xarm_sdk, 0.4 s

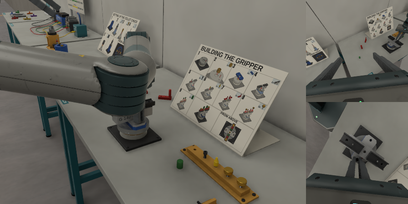R 602 -198 892, 0 0 -100, 89 45 0, 12. L 481 331 1194, 71 -24 -66, -36 -93 -4, 128. Base. Camera 229 -941 1353, 45 78 -43, 87 -50 0
right.set_servo_cartesian([602.1, -198.1, 891.7, 180.0, 0.0, 116.6])
right.set_gripper_position(77)
left.set_servo_cartesian([481.2, 331.3, 1194.4, -176.3, -48.6, -23.8])
left.set_gripper_position(850)
base.move(0.0, 0.0, 0.0)

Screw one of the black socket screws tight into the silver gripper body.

right.set_servo_cartesian([601.7, -197.9, 890.9, 180.0, 0.2, 54.1])
right.set_gripper_position(3)
left.set_servo_cartesian([481.1, 331.3, 1194.4, -176.2, -48.6, -23.9])
